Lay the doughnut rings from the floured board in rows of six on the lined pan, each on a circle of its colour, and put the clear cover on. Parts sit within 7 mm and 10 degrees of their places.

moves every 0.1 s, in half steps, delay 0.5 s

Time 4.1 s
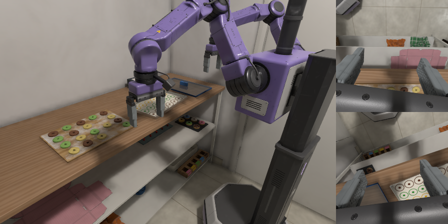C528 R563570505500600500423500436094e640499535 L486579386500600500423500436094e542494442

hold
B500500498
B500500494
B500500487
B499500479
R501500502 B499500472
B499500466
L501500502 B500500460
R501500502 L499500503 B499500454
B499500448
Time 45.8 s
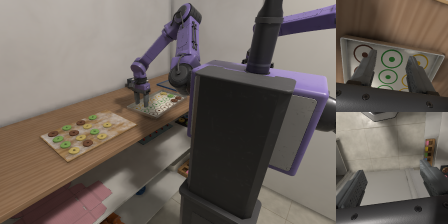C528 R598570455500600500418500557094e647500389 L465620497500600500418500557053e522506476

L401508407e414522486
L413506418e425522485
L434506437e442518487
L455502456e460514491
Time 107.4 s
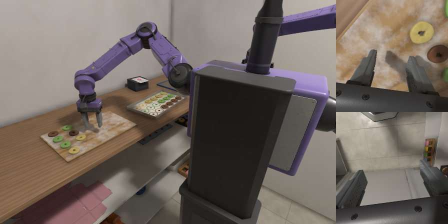C528 R598569455500600500418500557094e647499389 L415621442501600500400501503053e479526477

hold
hold
hold
L498520501
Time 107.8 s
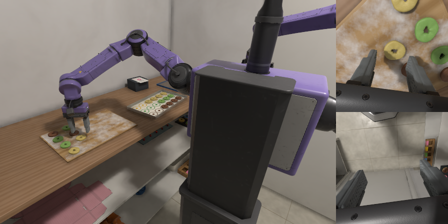C528 R598570455500600500418500557094e647499389 L406622433500600500400500495053e471532473

L498540501
L498552501
L500548500
L500534500501500502500
L500520500
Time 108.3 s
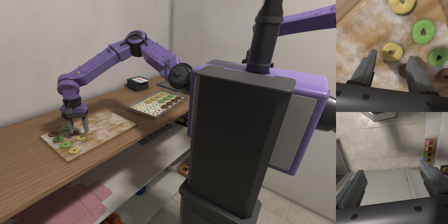C528 R598570455500600500418500557094e647499389 L405622433500600500400500494053e470532473

L502510499
hold
hold
L500500500500500500484
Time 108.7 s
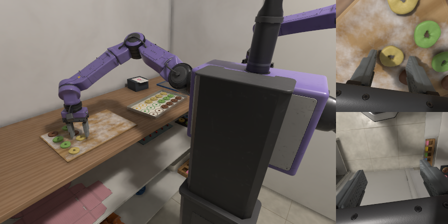C528 R598570455500600500418500557094e647499389 L405628433501600500400501494053e468535472

L500500500
hold
hold
L500498500
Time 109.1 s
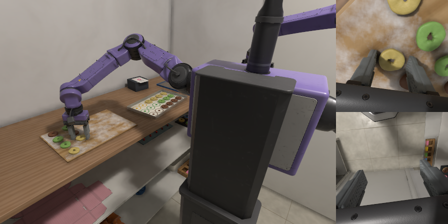C528 R598570455500600500418500557094e647499389 L405631433500600500400500494053e467536472

L502482504
L507466510
L520448530500506500500
L535442552500514500500
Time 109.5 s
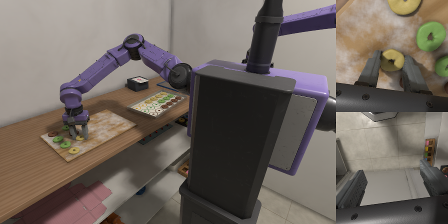C528 R598570455500600500418500557094e647499389 L405631433500600500400500494039e467536472

L553450581500520500500
L566462603500524500500
L576476618499524498500e594452539
L582486625499524498500e598460538
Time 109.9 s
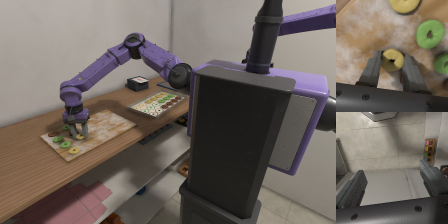C528 R598570455500600500418500557094e647499389 L405628433500600500400500494038e468535472

L582492626499524498500e599468535
L584496625500524500500e595470528
L582498626500524500500e592476522
L582500626502524499500e588480518
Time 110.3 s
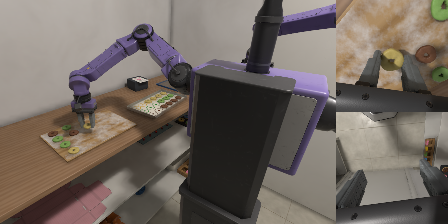C528 R598570455500600500418500557094e647499389 L413621445499600500400499504038e478526476

L583500628501524497500e584488515
L582502626501524497500e581492513
L582504626499524498500e578496512
L582504626500526500500e573500510
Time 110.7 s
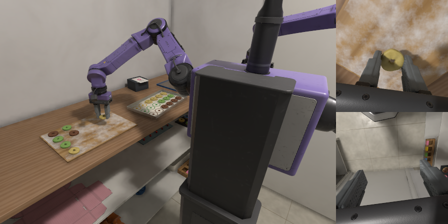C528 R598569455500600500418500557094e647499389 L425620464499600500401499516038e493521482

L582506626500526500500e567504508
L583506628502524499500e561508509
L582508626502524499500e556514509
L582508625502524499500
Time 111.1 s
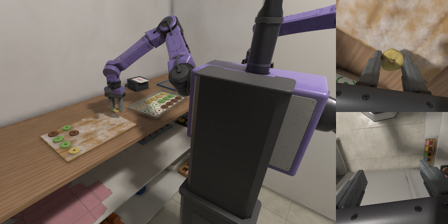C528 R598570455500600500418500557094e647500389 L438620484500600500404500529038e506518485

L576508614502524499500
L567506601500524500500
L551504577500520500500
L536502553500514500500e516514505
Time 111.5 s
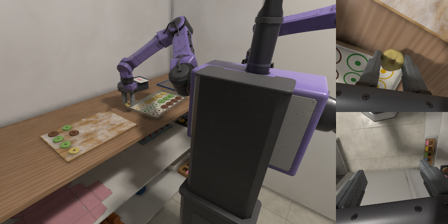C528 R598570455500600500418500557094e647500389 L450621503500600500409500541038e517519486

L520502530502508499500e509510504
hold
hold
L501500502
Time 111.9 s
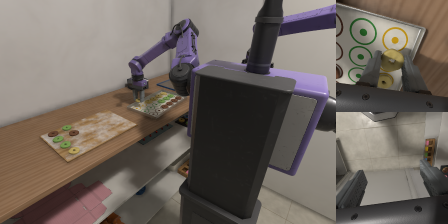C528 R598570455500600500418500557094e647499389 L462622520500600500415500552038e524521487

hold
hold
L500522500
L500542500
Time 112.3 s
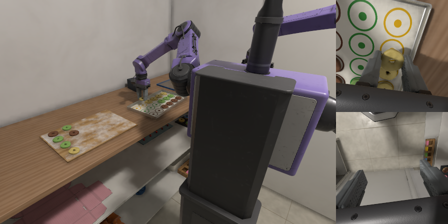C528 R598570455500600500418500557094e647499389 L465622526500600500417500556038e526523488

L500554500
L500548500
L500534500
L499522498500500500516
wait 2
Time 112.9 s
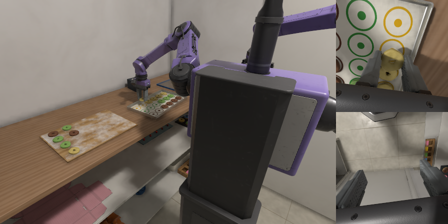C528 R598570455500600500418500557094e647499389 L465625526500600500417500556038e525524489

L500502500
L500498500
L498482496
L494464492e509484491
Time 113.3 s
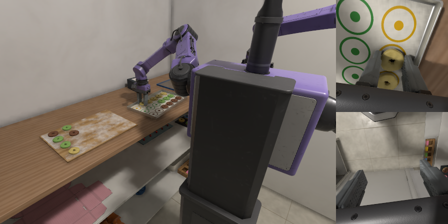C528 R598570455500600500418500557094e647499389 L465631526500600500417500556045e524527490

L478446475
L463440454
L439446428
L421460406e463468485
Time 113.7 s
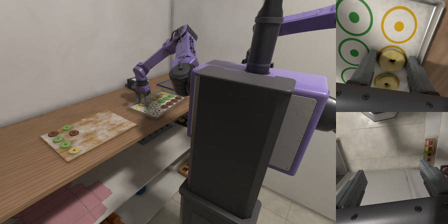C528 R598570455500600500418500557094e647499389 L465632526500600500417500556054e523527491

L410474393e449478488
L404484387e442486492
L403492385e432490490
L402494384e426496491
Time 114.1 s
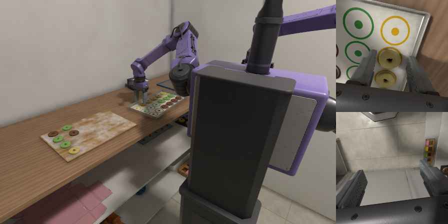C528 R598570455500600500418500557094e647500389 L462624522500600500417500556054e524524489

L402498384e422500488
L402500384e419506487
L402502384e416510485
L402502384e412516482
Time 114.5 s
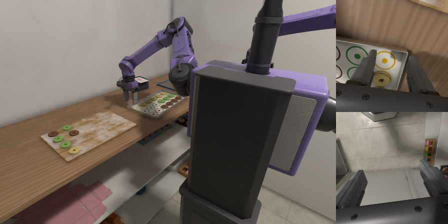C528 R598570455500600500418500557094e647500389 L448620506500600501417500556054e517519486

L402504384
L402504384
L402506384
L402506384
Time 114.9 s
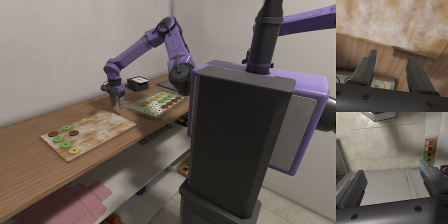C528 R598570455500600500418500557094e647500389 L433620489500600501418500557054e505519485

L402508384e410548465
L404508387
L412508394
L424506408
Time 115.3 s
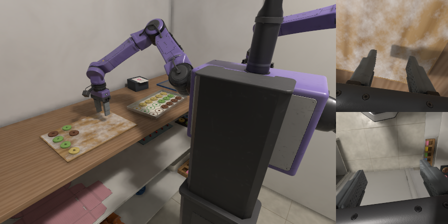C528 R598570455500600500418500557094e647499389 L418620471501600501418500557054e491521482

L441506429
L459504451
L477502472
hold
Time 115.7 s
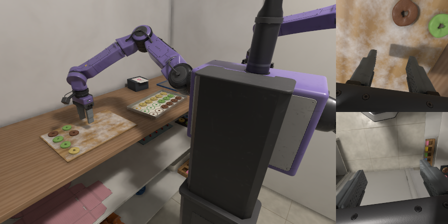C528 R598570455500600500418500557094e647500389 L403621454501600500417500556054e477528476

hold
hold
hold
L500520500
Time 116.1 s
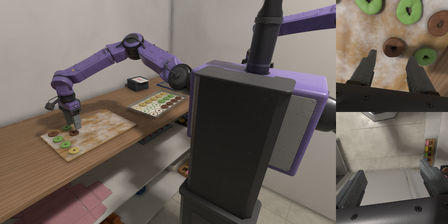C528 R598569455500600500418500557094e647500389 L394622443501600500418500557054e467535471

L500540500
L500552500
L500546500
L500534500
L500522500
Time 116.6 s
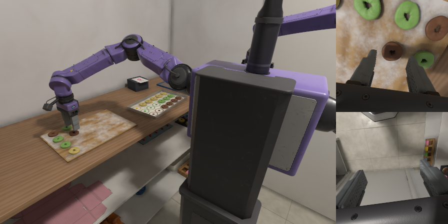C528 R598570455500600500418500557094e647500389 L393622442500600500418500557054e466536470

hold
hold
hold
L500500500500500500483
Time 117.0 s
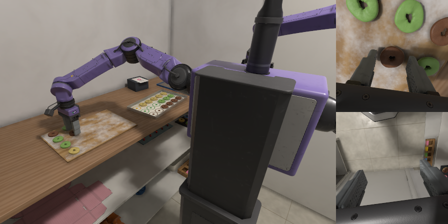C528 R598570455500600500418500557094e647500389 L393629442500600500417500557054e464539469

hold
hold
hold
L502496499
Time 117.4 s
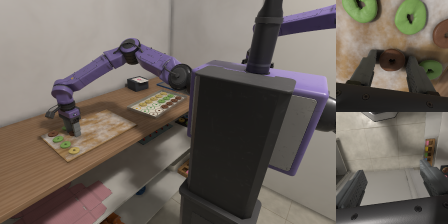C528 R598570455500600500418500557094e647500389 L393631442500600500418500557054e464540469

L505482502
L513462507
L531446522
L558440538
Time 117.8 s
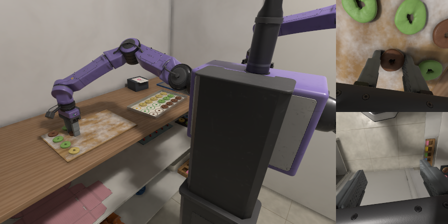C528 R598570455500600500418500557094e647500389 L393631442500600500418500557040e464540469

L588450558
L612464573
L626478584e610430549
L633488589e618440546
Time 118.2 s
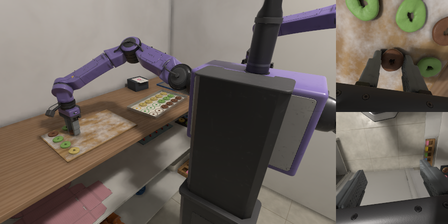C528 R598570455500600500418500557094e647500389 L394628443500600500418500557038e465539470

L636494590e622448541
L638498589e624454531
L638498589e625460524
L638500589
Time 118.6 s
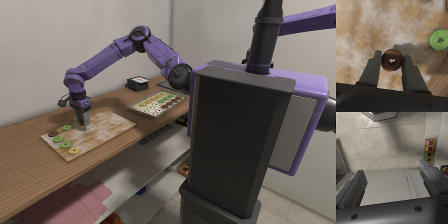C528 R598570455500600500418500557094e647500389 L406621451500600500417499556038e475528474

L638502589
L638504589
L637504587e623482495
L635504588
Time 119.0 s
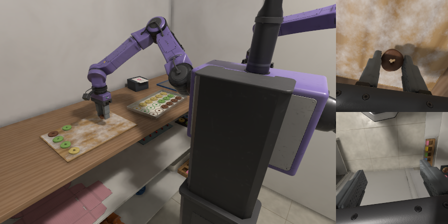C528 R598570455500600500418500557094e647499389 L426619465499600500417499556038e493519481

L635504588
L636506590e612496481
L636508590e607500477
L633508589e600506476
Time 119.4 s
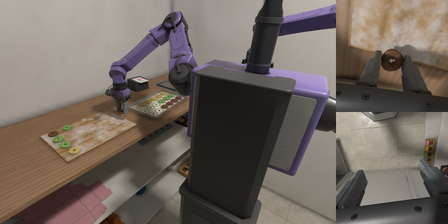C528 R598570455500600500418500557094e647499389 L447620478500600500417499556038e511514483

L622510581
L608508571
L584506554
L558504540
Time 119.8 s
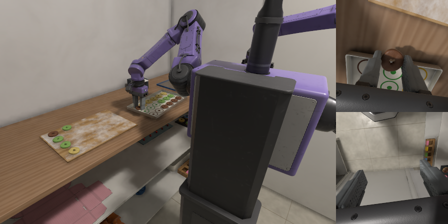C528 R598569455500600500418500557094e647500389 L467620492500600500418500557038e529512480

L535502525
hold
L507500505500500500500
hold
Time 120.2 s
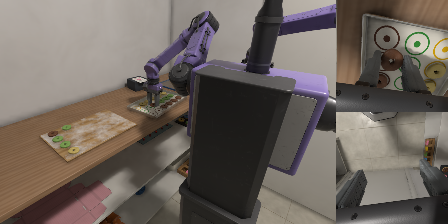C528 R598570455500600500418500557094e647499389 L486622504500600500418500557038e544513477

hold
hold
L499522498e497514513
L499544498e491524522
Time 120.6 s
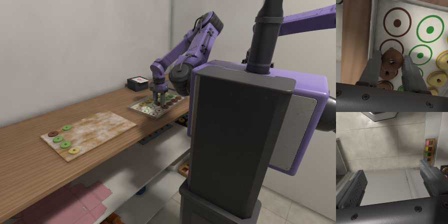C528 R598570455500600500418500557094e647499389 L491622508500600500418500557038e547514475

L499554498e489530528
L500550500
L498534501
L500522500500500500515
hold
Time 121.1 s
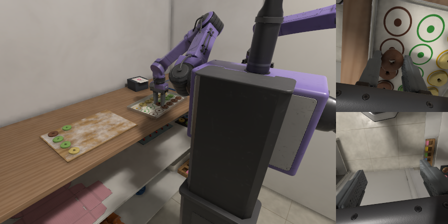C528 R598570455500600500418500557094e647499389 L492623508500600500418500557038e548514475

hold
hold
L499498498
L496482497
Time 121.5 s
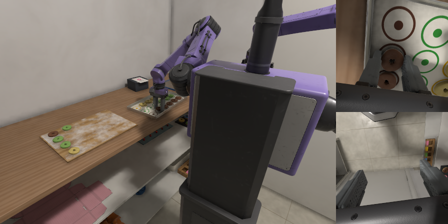C528 R598570455500600500418500557094e647499389 L492630508500600500418500557038e546518479

L490464494
L469446484
L445440472
L413448457e458476501
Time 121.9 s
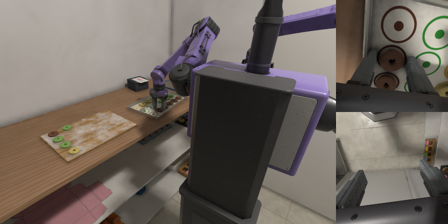C528 R598570455500600500418500557094e647499389 L491632508500600500417500557053e546519480

L389462445e438484514
L372476438e420494523
L365486434e405500526
L363492433e396506526
